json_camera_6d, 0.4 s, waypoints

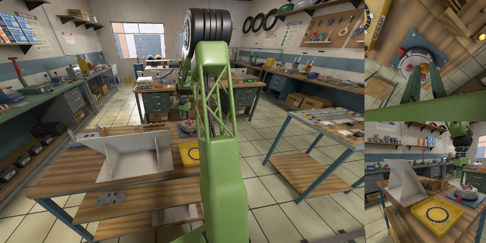R 5 -24 960, 0 84 54, -89 -24 38, 20. Base. Head -22 32. Camera 623, 0 -84 -54
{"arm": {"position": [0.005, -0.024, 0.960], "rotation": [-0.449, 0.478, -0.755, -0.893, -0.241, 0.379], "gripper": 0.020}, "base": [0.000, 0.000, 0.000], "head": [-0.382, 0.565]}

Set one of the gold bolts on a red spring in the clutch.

{"arm": {"position": [0.061, -0.013, 0.956], "rotation": [-0.148, 0.532, -0.834, -0.989, -0.076, 0.127], "gripper": 0.000}, "base": [0.000, 0.000, 0.000], "head": [-0.381, 0.565]}
